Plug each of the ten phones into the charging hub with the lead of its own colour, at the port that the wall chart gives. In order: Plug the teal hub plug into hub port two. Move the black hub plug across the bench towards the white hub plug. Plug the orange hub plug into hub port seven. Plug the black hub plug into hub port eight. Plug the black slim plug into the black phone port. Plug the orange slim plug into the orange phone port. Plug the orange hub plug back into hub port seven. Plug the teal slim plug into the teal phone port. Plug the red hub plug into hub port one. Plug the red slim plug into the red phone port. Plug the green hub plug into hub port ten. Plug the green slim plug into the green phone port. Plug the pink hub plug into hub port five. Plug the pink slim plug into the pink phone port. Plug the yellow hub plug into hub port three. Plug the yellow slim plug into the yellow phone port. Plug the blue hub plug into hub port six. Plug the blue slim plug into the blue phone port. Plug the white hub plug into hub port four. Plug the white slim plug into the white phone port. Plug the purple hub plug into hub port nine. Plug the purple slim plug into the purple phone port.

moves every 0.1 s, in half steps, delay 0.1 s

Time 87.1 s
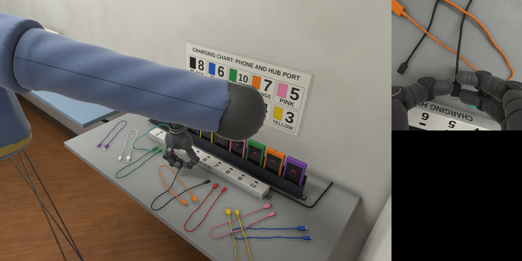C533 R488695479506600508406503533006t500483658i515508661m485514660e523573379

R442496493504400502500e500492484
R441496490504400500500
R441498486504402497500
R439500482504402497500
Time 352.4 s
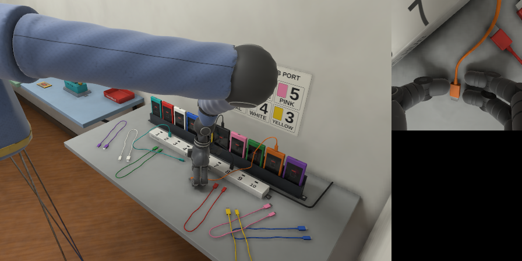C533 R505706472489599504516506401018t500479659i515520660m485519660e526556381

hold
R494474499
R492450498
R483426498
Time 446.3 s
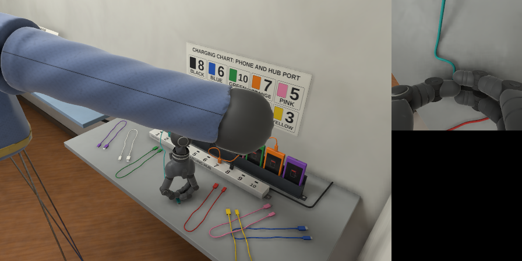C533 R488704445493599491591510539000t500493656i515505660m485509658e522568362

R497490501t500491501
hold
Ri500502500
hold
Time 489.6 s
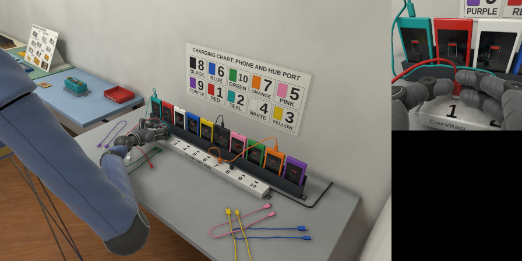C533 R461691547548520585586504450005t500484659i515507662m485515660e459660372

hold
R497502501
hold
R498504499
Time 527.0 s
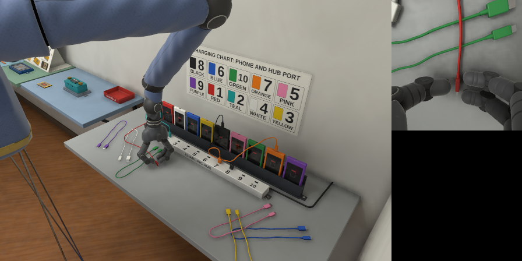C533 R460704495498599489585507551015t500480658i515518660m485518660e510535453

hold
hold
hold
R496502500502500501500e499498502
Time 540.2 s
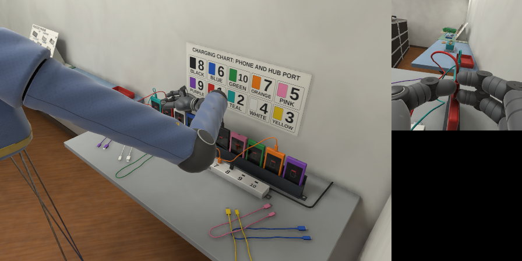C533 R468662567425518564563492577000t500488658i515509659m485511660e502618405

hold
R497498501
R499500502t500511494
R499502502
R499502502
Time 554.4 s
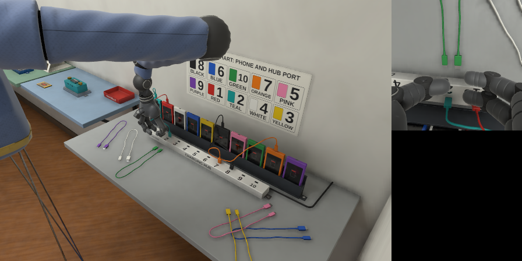C533 R458688526512599505423506564018t500479659i515520660m485520660e512557449

hold
hold
hold
R496500498
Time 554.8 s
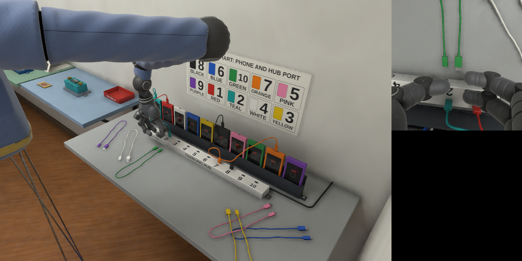C533 R457689526513599504424507564018t500479659i515520660m485520660e511557450

R494508494
R492518489500498500500
R488536484502496501500
R485548482502496501500
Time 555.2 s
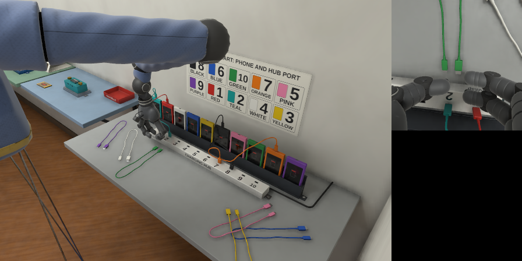C533 R456691525512599504423507563018t500479659i515520660m485520660e511559450

R486552483
R491544491500498500500
R493534496
R496520498
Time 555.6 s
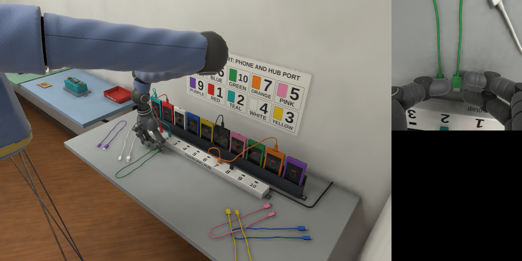C533 R454702522512599505422506562018t500479659i515520660m485520660e510566448

hold
hold
hold
R496500500
R496504500499500502500e500500500
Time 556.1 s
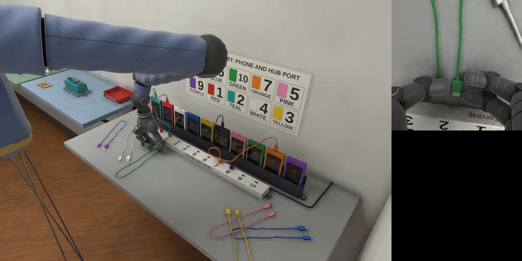C533 R454704522512599505422506562018t500479659i515520660m485520660e510568448

R496508500
R497506501499500502500
R498506499
R498506499
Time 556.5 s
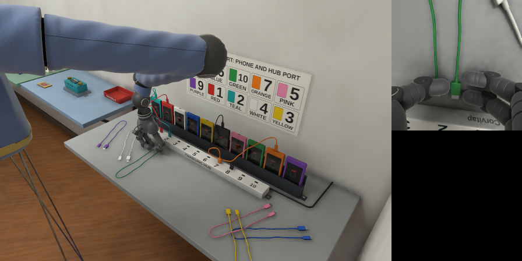C533 R454706522511599504422506562018t500479659i515520660m485520660e510569448

R497498501
hold
R498496499
hold
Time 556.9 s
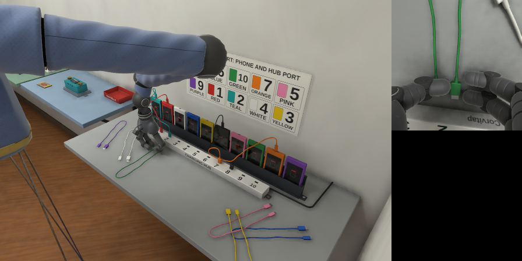C533 R454706522511599504422506562018t500479659i515520660m485520660e510569448

hold
hold
Ri500499500
R496500498t500504500i500495500m500495500
R495500497
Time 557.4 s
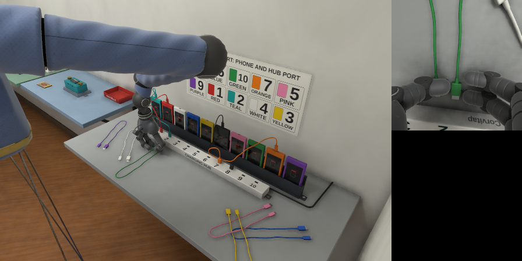C533 R454706522510599504422506562018t500479659i515519660m485520660e510569448

R495500497t500504500i500495500m500495500
Rt500504500i500495500m500495500
Rt500499500i500495500m500495500
Ri500495500m500501500
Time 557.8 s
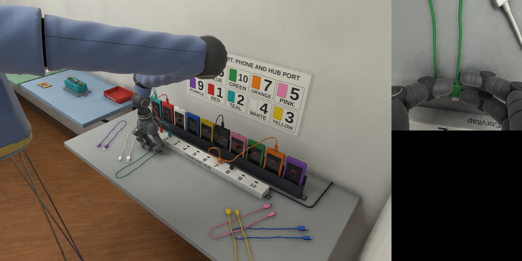C533 R454706521510599504422506562008t500484659i515513660m485515660e510569448

Ri500495500m500501499
Rt500502499i500499499m500498499
Rt500504499i500499499m500496499
hold
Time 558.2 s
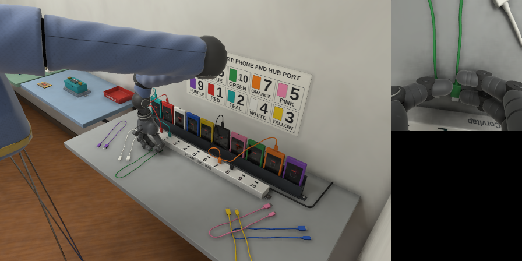C533 R454706521510599504422506562006t500483658i515509660m485515660e510569448

Rm500496499
hold
Rt500504498
Rm500495498
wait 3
Rt500505498i500498499m500494498
hold
Rt500506497i500497498m500493497
hold
Rt500507496i500496498m500492497
hold
Rt500508496
R497498501t500509495i500495497m500491496
R497496501
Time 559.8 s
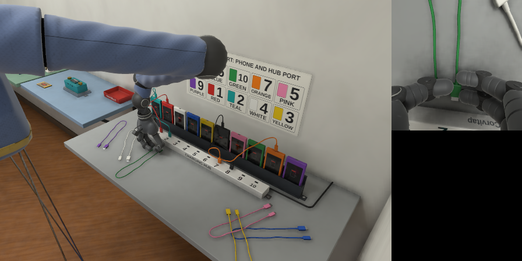C533 R454706521510599504422506562005t500484659i515508660m485514661e510569448

R497494501t500510495m500490496
R497492501
Rt500511494i500494496m500489494
hold
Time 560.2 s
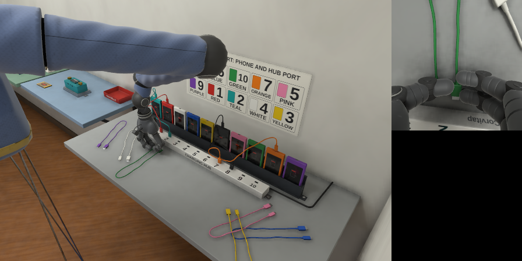C533 R454705521510599504422506562005t500484659i515508659m485515662e510569448

Rt500511493i500493496m500487493
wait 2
Rt500508495i500497498m500491495
Rt500500498i500505500m500499497
Rt500495500i500511501m500504498
Rt500494500i500511500m500505498
Ri500508501
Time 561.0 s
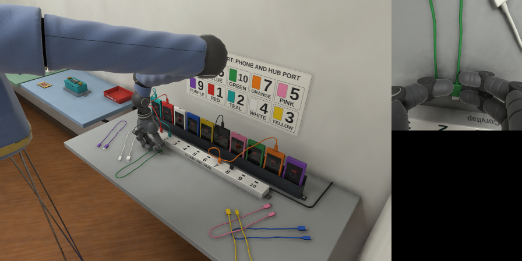C533 R454705521510599504422506562010t500482658i515514660m485516660e510569448

hold
hold
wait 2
R497474501
R501450503
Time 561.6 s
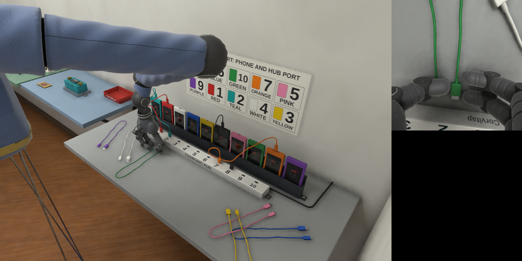C533 R454705521510599504422506562019t500479659i515520660m485520660e510569448

R507428513
R513424518e507448504
R512438520
R509460516m500499500
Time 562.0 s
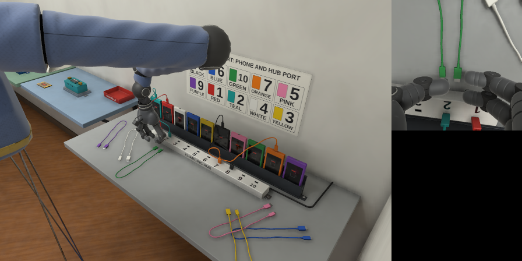C533 R456692524510599505422505562019t500479659i515520660m485520660e512561448

R503482506
R501492503
Rt500501500
hold
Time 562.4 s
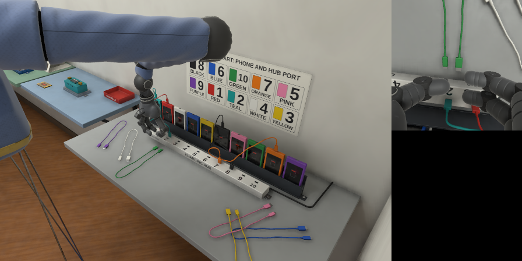C533 R457688526510599504422506562018t500479659i515520660m485519660e512557448

hold
R493508496
R490522492
R487540486501502498500
R486552483502502496500
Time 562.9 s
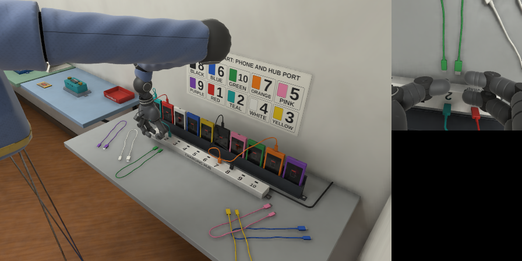C533 R456691525510599504422506562018t500479659i515520660m485519660e512559448

R487556486
R492548493e492532502
R496534495
R496518498501500498500
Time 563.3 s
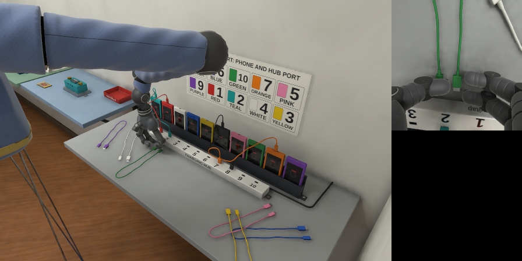C533 R455702522512599504422506563018t500479659i515520660m485519660e510566448

R496506500
hold
hold
R498498499
hold
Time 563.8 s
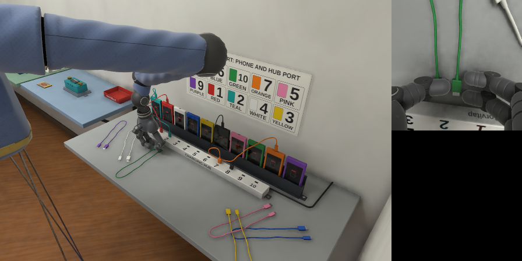C533 R454704522512599505422507563018t500479659i515520660m485519660e510568449

hold
R497500501499500502500
R497504501498500504500
R497508501498498504500
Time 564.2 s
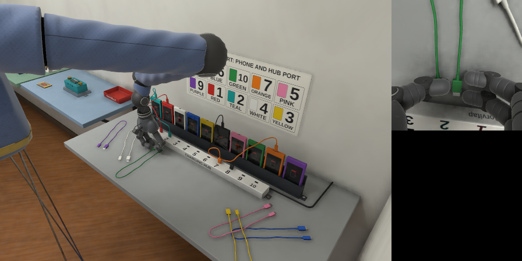C533 R455704522512599505422506563018t500479659i515520660m485519660e510568448

R496508498
R496506498
R498506499
R497508501
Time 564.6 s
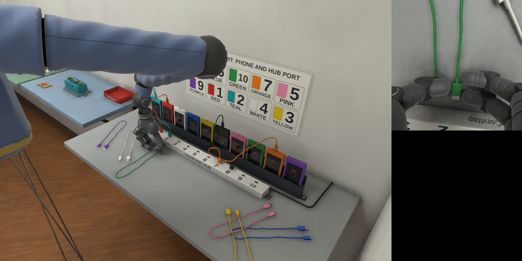C533 R454706522510599504422506562017t500480658i515520660m485519660e510569448

R498496499t500498501
Rt500498502
hold
hold
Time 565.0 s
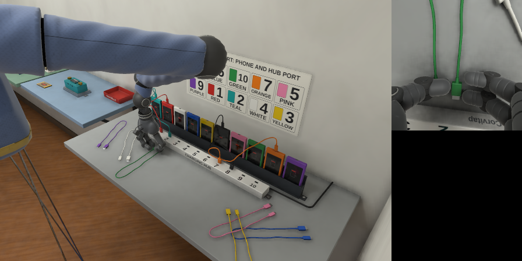C533 R455706522510599504422506562017t500479658i515520660m485519660e510569448

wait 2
R496500500t500505500i500495500m500496500
R495500497
Ri500495500m500495500
Rt500503500i500495500m500495500
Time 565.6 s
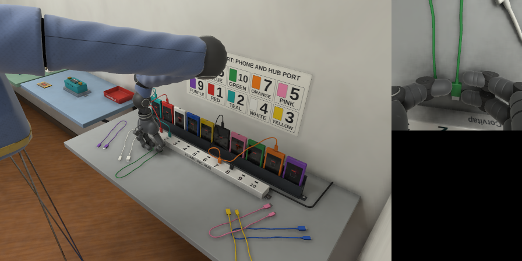C533 R454706522510599504422506562011t500483658i515517660m485517660e510570448

Rt500498500i500495500m500501500
Ri500495500m500501500
Ri500495500
Rt500502499i500499499m500498499
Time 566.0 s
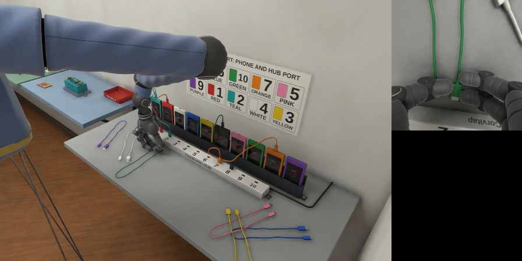C533 R454706522510599504422506562008t500483659i515511660m485516660e510570448

Rt500506498i500498498m500495498
Ri500498498
Rt500504499i500498499
Rt500504498i500497498
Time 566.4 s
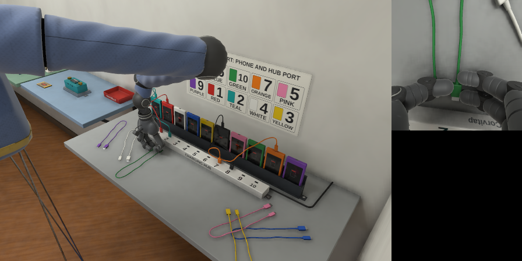C533 R454706522510599504422506562006t500484658i515510660m485515660e510570448

Rt500505498m500495498
Ri500496498
hold
Rt500506497i500495497m500494498
hold
Rt500507496m500493497
hold
Rt500508496i500494496m500492497
hold
Rt500509495i500493496m500491496
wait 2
R492496502
R484494507499502497500
R478494511
R473494512501500498500
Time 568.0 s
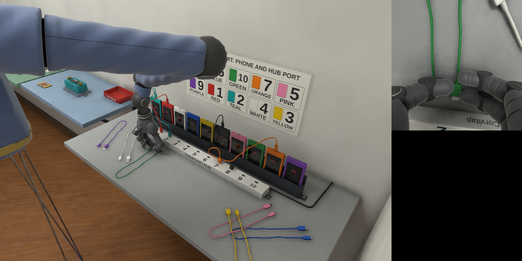C533 R453706522511599504422506562006t500484658i515510660m485515660e509570449

R479496509501500498500
R485498506
hold
hold
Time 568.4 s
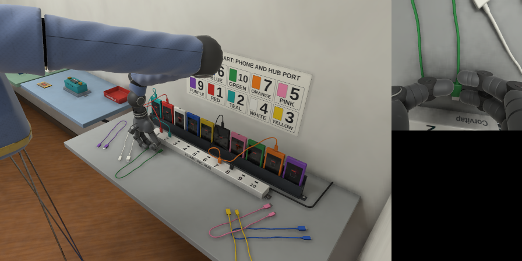C533 R449705524512599504422507563006t500484658i515510660m485515660e507570452

hold
R497498501501500498500t500508495i500494496m500492496
R497496501501498498500t500503498i500500498m500497498
R498486499t500497499i500507499m500502499
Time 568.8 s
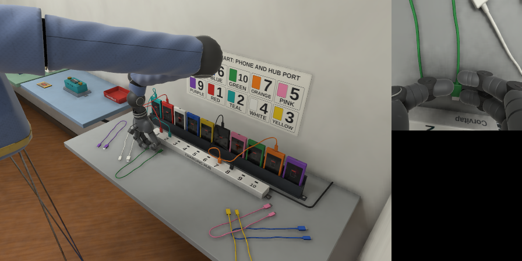C533 R449705524512599505422507563006t500484658i515510660m485515660e507571453

R498480499t500495501i500509500m500504500
R497484501t500494501i500509501m500505500
Rm500503501
Rt500499500i500502500m500501500
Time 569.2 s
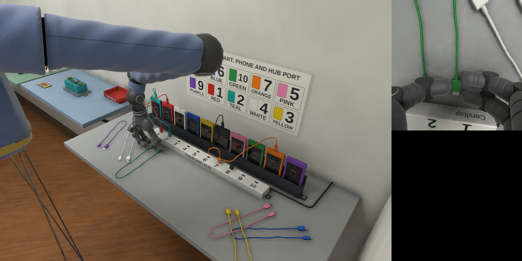C533 R449703524512599505422507562017t500479659i515519660m485519660e507569452

hold
hold
R498502499
R500506500499498502500
R502510501499496502500
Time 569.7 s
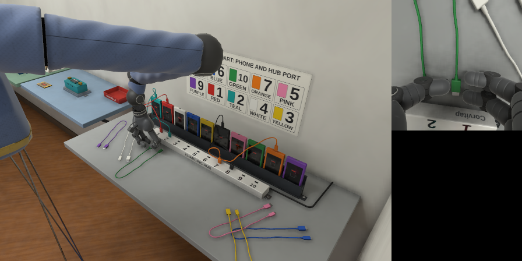C533 R449703524512599505422507562018t500479659i515520660m485519660e507569452

R504508502499496502500
R500508500499498502500
R498506499
R498506499
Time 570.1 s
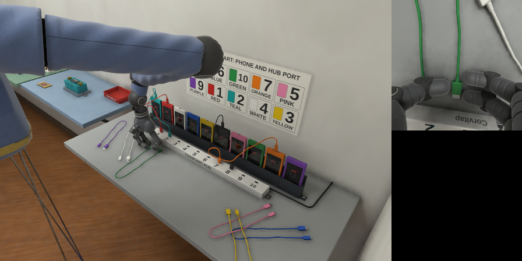C533 R450706524511599504420506560018t500479659i515520660m485519660e508570452

R497506501
R497498501
R498496499
hold
